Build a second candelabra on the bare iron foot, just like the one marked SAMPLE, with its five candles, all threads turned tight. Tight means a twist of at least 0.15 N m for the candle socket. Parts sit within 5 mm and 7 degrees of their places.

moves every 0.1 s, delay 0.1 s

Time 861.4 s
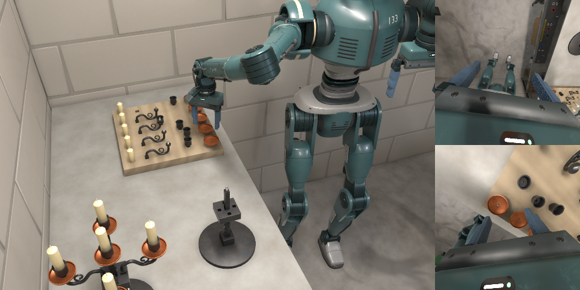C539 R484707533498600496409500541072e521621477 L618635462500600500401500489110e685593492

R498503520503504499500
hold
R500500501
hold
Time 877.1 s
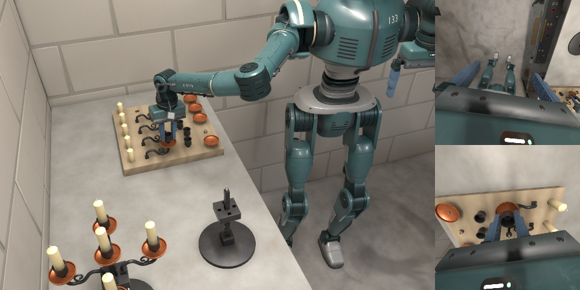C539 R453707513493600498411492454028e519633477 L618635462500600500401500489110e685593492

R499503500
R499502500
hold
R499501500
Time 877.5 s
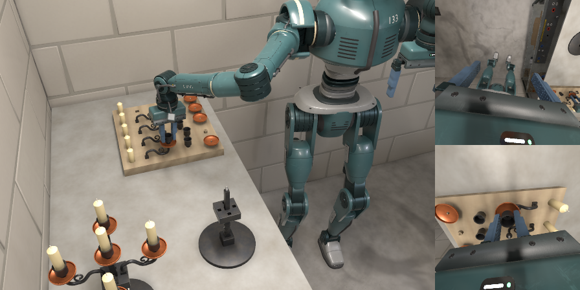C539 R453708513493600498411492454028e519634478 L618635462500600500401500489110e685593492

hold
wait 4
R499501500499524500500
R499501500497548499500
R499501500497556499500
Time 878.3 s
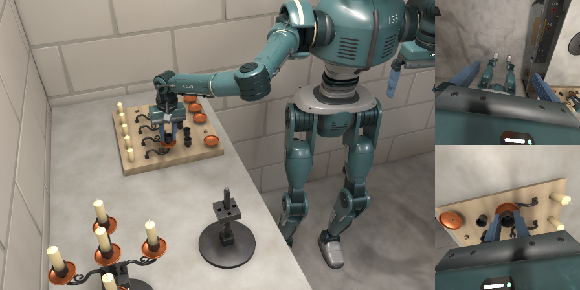C539 R453708513493600498403493478028e519633477 L618635462500600500401500489110e685593492

R500501500497555499500
R500501500497556499500
R500501500497556499500
R500501500497556499500
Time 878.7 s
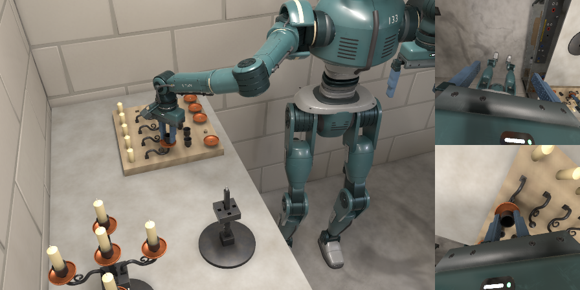C539 R453708513494600499420495559028e518630478 L618635462500600500401500489110e685593492

R499501500497555499500
R499501500497556499500
R500501500497556499500
R500501500497556499500
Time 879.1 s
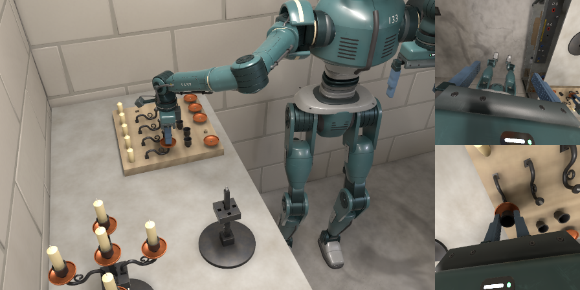C539 R453708513494600499492500600028e517628478 L618635462500600500401500489110e685593492

R500501500497556499500
R500501500497555499500
R500501500497556499500
R500501500497556499500
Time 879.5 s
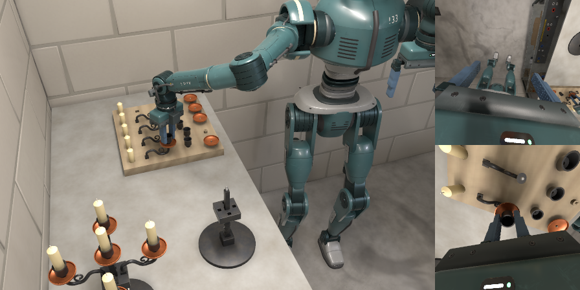C539 R453708513494600499569505572028e516626479 L618635462500600500401500489110e685593492

R500501500496557499500
R500501500496556499500
R500501500497555498500
R500501500497556498500
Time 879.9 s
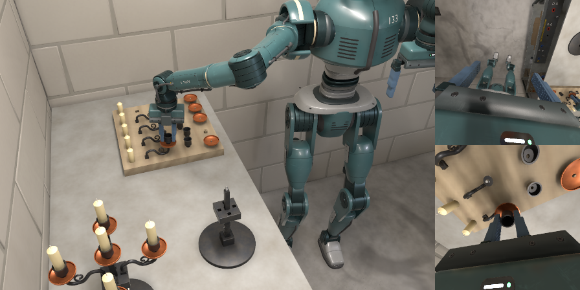C539 R453708513494600498600506494028e516625479 L618635462500600500401500489110e685593492

R500501500496556499500
R500501500496556499500
R500501500497556498500
R500501500497556498500
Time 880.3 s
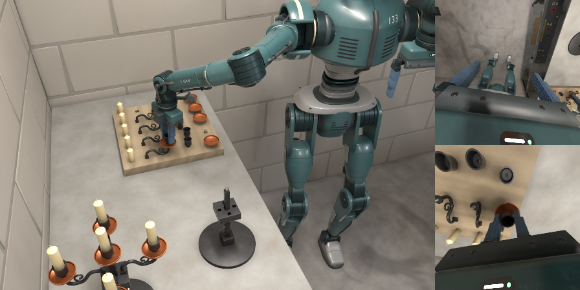C539 R453708513494600497560501420028e515623480 L618635462500600500401500489110e685593492

R500501500497556499500
R500501500496556499500
R500501500497552499500
R500501500498533499500
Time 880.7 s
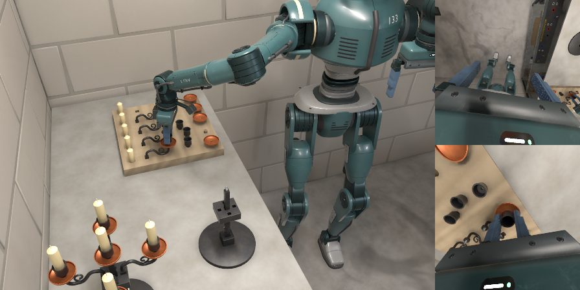C539 R453708513493600497480496402028e515622480 L618635462500600500401500489110e685593492

hold
hold
R500501500500500500500
hold
R500501500500496500510
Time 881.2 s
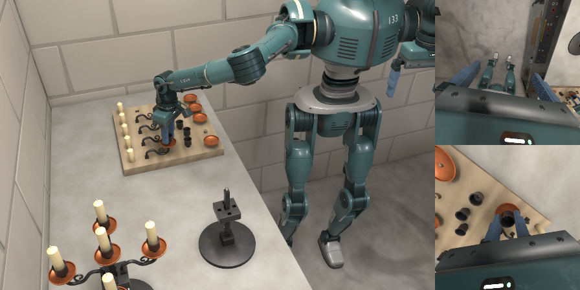C539 R453708513493600497461495408028e515622480 L618635462500600500401500489110e685593492

R500501500502477500500
R500501500503456501500
R500500499504447501500
R500500500504446501500
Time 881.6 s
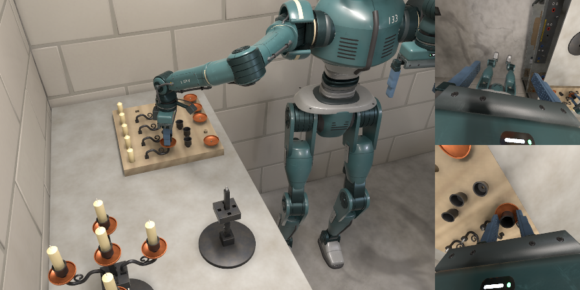C539 R453709513494600498505498400038e515622480 L618635462500600500401500489110e685593492

R499500500503446501500e501505499
R499500500503446501500
R500500500503445501500
R500500500503446501500
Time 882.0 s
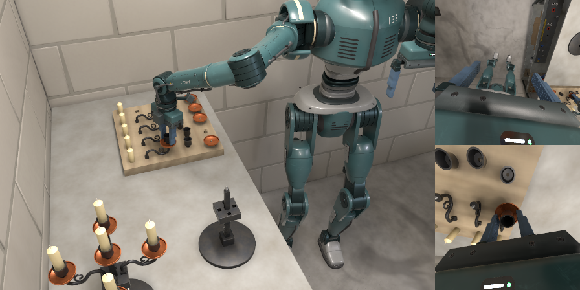C539 R453709513494600498577503437038e515624479 L618635462500600500401500489110e685593492

R500500500503446502500
R500500500503446502500
R500500500504446501500
R500500500504446501500
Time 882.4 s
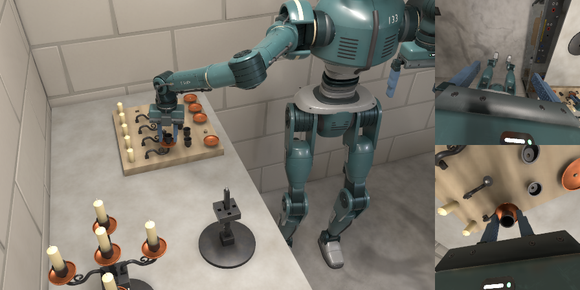C539 R453709513494600498599507514038e516625479 L618635462500600500401500489110e685593492

R500500500503445501500
R500500500503446501500
R500500500503447501500
R500500500503446501500
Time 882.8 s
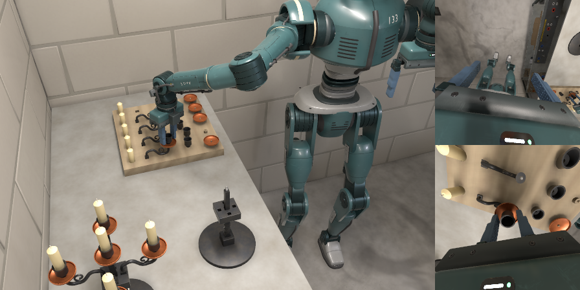C539 R453709513494600498556505583038e516626479 L618635462500600500401500489110e685593492

R500500500503446502500
R500500500503446502500
R500500500503446501500
R500500500503446501500e502507499
